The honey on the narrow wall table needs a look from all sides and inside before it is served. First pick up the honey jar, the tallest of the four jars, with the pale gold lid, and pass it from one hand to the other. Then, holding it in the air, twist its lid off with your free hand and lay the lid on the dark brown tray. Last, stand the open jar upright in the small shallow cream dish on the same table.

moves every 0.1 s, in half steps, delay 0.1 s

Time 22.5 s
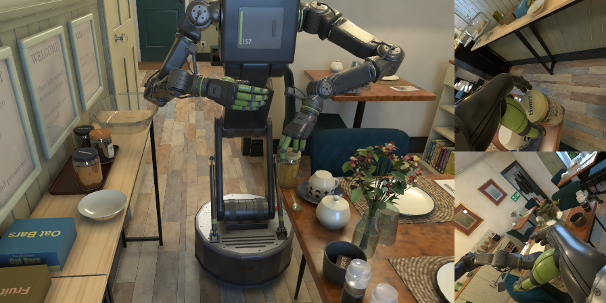C527 R522576496590512542542500409095t515492624i521602625m504602626r487602621l472601604e439601561 L554630495500600500569500573075t515497625i523408626m506406625r490460565l479461559e638564546

L499498503t500500499i500502499m501505500r500500501l500500501
Lt500501499i500501499
Lt500507499i500501499m500505500
Li500505500m500505500
Lm500505500
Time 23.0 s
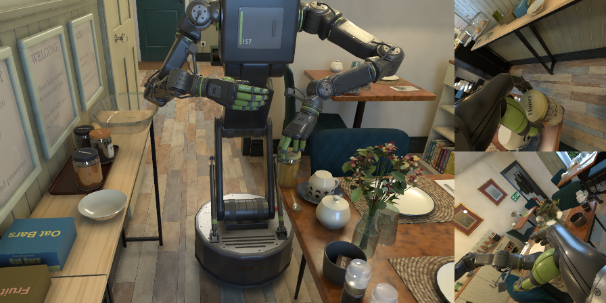C527 R522576496590512542542500409095t515492624i521602625m504602626r487602621l472601604e439601561 L554630495500600500569501573072t515498625i523411625m506412625r490460566l478461560e638564546

Li500505500m500505500
Lt500497500i500501500m500502499
Lt501483501i500507500m500507499r500500498l501500498
Lt501469499i499514499m500513497r500500497
Lt502460495i499519498m499518496r500500497l501500497
Li499519497m499519495r500500497
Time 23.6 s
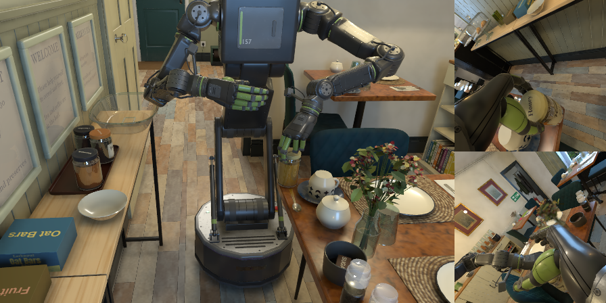C527 R522576496590512542542500409095t515492624i521602625m504602626r487602621l472601604e439601561 L553630495500600500569501573062t515494625i523416625m506417625r490460564l479460558e638564546

Lt503462493i499522497m499521495r500500497l501500498
Lm500521495r500500497l501500498
Lr500500497l500500498
Ll500500498
Lr500499497l500500498
hold
Lt502471496i498516498m500515497
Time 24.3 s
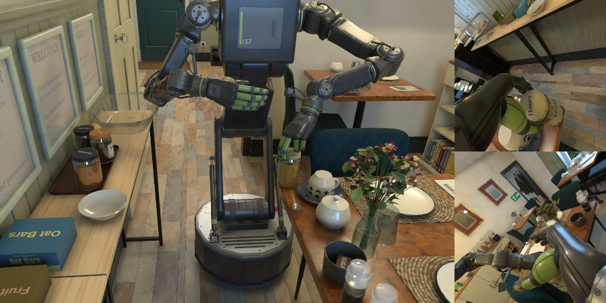C527 R522576496590512542542500409095t515492624i521602625m504602626r487602621l472601604e439601561 L553630495499600500569501573061t515493625i524417625m506417625r490459558l479460553e638564546

Lt501490500i499506500m500505499r500500501
Lt500501500i500499500m500499500l500500501
Lt500503500i500497500m500497500r500501501
Lt500505500i500495500m500496500
Lt500507500i500491500m500491500r500500502l500500502
Lt500503500i500491500m500491500r500500502
Lt501500499i500496500m500495500r499499505
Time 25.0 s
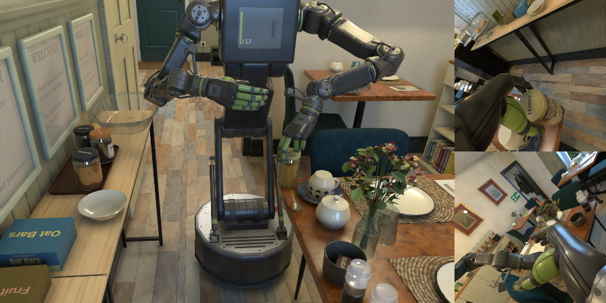C527 R522576496590512542542500409095t515492624i521602625m504602626r487602621l472601604e439601561 L554630495500600500569500573077t514501625i524408626m506409625r490460560l478460555e638564546

Ll500500502
Li499502500m500502500r500500504
Lt500495500i499505500m500505500r500500503l501501504
Lt500494500m500505500
Lt500494500i500504500m500505500
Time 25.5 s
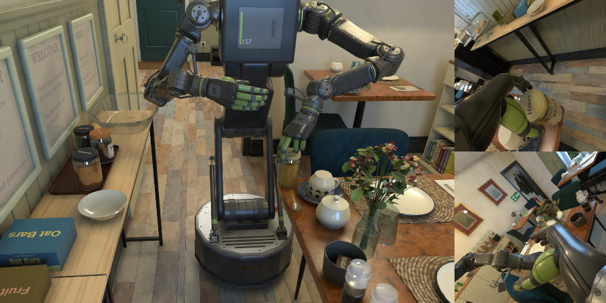C527 R522576496590512542542500409095t515492624i521602625m504602626r487602621l472601604e439601561 L554630495500600500569500573073t515497624i523409626m506409625r490460566l479461558e638564546

Lt500495500i500504500m500505500
Lt500495500i500504500m500505500
Lt499500500i500504500m500505500
Lt500493500m500503500
Lt501477498i500510500m500510499r500500497l500499498
Lt503462493i499517499m500517497l501500497
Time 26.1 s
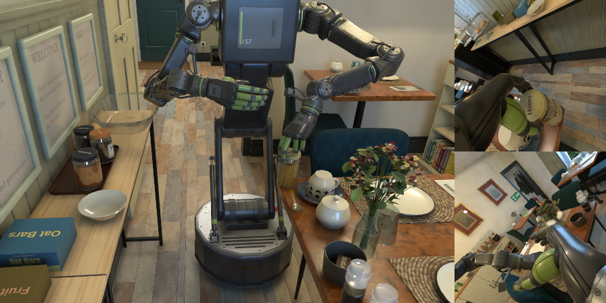C527 R522576496590512542542500409095t515492624i521602625m504602626r487602621l472601604e439601561 L554630495500600500569500573063t515492624i524414625m506414625r490460566l479461559e638564546

Lt503458491i499520498m500519496r500500497l501500497
Lt504458489i498521497m500521495r500500497l501500497
Lr500500497
Lr500500497l500500498
Lr500500497l500500498
hold
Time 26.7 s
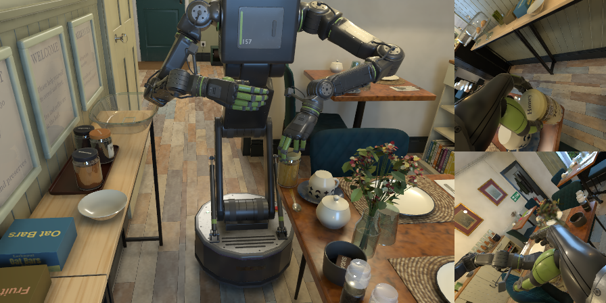C527 R522576496590512542542500409095t515492624i521602625m504602626r487602621l472601604e439601561 L554630495500600500569500573061t515490624i524414625m506415625r490460560l479461554e638564546

Lr500499497l500499498
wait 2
L499490503i498522497r500499499l500499499
L499482503
R499498503 L498464501
L498448504r499499499l500499499
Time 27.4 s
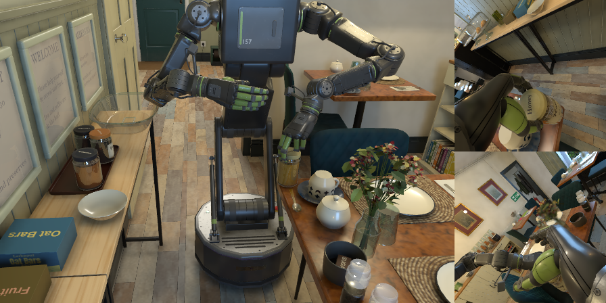C527 R522576496590512542542500409095t515492624i521602625m504602626r487602621l472601604e439601561 L554628495500600500569500573061t515490624i524414625m506415625r490458557l478459552e639562546

L493426509
L490414515
L488404519
L486400523500504500500
L482396525500508500500
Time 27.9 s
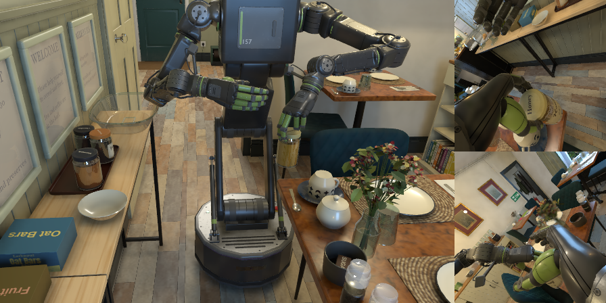C527 R522576496590512542542500409095t515492624i521602625m504602626r487602621l472601604e439601562 L552607498500600500569501572061t515490624i524414625m506415625r489458556l478458551e641552544

L480394526500512500500
L480396526500518500500
L479398524500520500500
L478404518500518500500
L477412512500514500500
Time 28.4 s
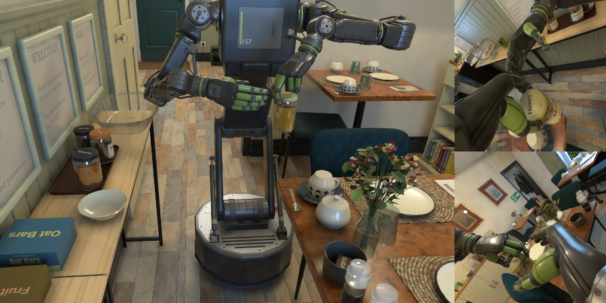C527 R522576496590512542542500409095t515492624i521602625m504602626r487602621l472601604e439601562 L546580505500600499579501562061t515490624i524414625m506415625r489458556l478458551e639538540

L479428503500508500500
L480442498500504500500e482466485
L486460497t505459489r500499499e484476489
L492474498e491486493
L496486500
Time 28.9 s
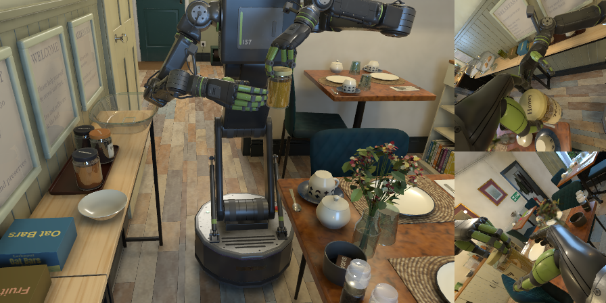C527 R522576496590512542542500409095t515492624i521602625m504602626r487602621l472601604e439601561 L541565505500600499582500557061t516490624i524414625m506415625r490457556l478458551e635531537

hold
hold
hold
R505496504t500499500i500501500m500501500r500501500l500501500 L498494501
R510496505 L495494499
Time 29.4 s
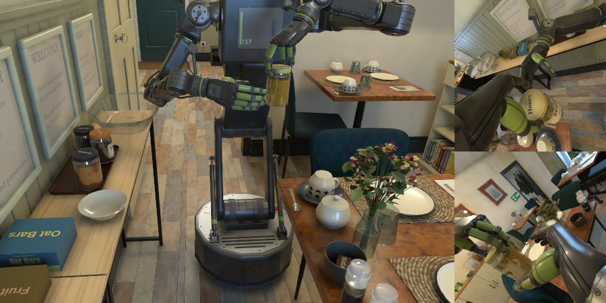C527 R522576496590512542542500409095t515492624i521602625m504602626r487602621l472601604e439601561 L541564504500600499582500557061t517490624i524414625m506415625r490457556l478458551e634531537

R519494508 L489494497
R524492509 L485496495
R529492510 L481496492
R532494514 L478494490498500501500t502459489
R531494516 L476494491
